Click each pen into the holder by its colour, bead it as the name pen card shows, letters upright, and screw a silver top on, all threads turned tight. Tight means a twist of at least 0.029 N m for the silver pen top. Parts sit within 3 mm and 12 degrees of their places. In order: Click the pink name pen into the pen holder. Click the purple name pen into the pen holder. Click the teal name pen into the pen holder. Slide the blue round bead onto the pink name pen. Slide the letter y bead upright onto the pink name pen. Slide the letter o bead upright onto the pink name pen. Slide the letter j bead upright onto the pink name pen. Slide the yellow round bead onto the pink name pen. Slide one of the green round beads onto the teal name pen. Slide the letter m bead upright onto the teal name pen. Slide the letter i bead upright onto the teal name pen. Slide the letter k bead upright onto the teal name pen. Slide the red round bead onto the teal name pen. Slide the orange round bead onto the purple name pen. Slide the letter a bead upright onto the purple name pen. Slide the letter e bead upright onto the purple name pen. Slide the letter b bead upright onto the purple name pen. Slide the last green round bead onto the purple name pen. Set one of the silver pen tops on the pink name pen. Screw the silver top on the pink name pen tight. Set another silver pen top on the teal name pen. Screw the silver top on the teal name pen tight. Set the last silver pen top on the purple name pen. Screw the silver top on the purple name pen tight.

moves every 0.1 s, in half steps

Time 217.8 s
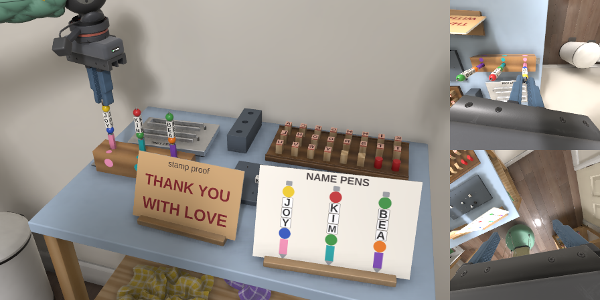C532 R586560355500600500584500446110e622533237 L437600450500600500423500564012e322546396

L499500496500604500500
L499500496500604500500
L499500498500604500500e511504509
L499500498500604500500
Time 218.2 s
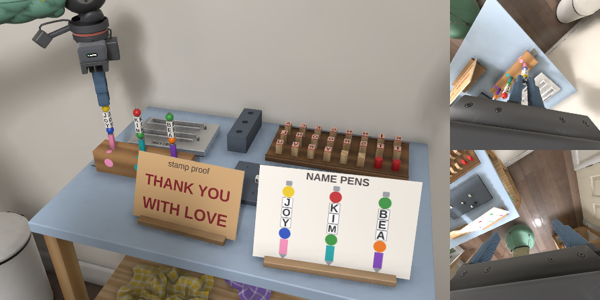C532 R586560355500600500584500446110e622533237 L437600450500600500481500598012e322547397

L501500496500604500500
L501500497500604500500e511506509
L499500498500604500500
L499500498500602500500e511506509
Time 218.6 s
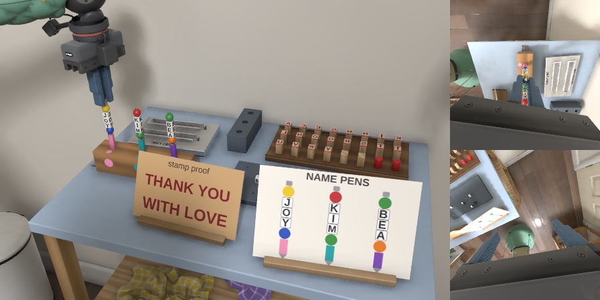C532 R586560355500600500584500446110e622533237 L437600450500600499564500577012e322549397

L499500498502604499500
L501500497502602499500e511504509
L499500498501604502500
L499500498501604502500
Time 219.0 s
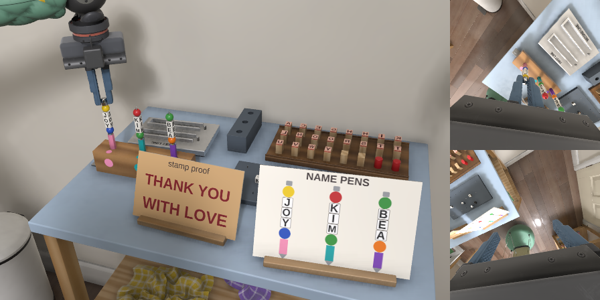C532 R586560355500600500584500446110e622533237 L437600450500600500599500510012e322551398

L501500497500604500500e509506508
L501500497500606500500
L499500498502604499500e511504507
L499500498500596500510
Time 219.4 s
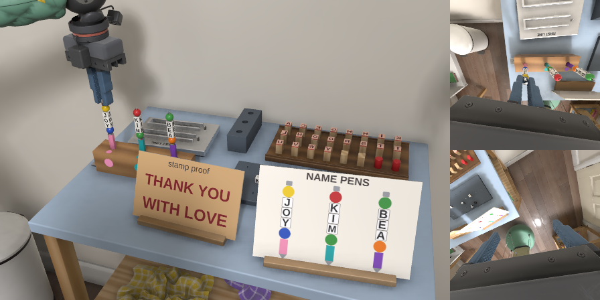C532 R586560355500600500584500446110e622533237 L437600450500600500578500437012e321552398

L501500497500558500508
L501500497500522500500
hold
hold
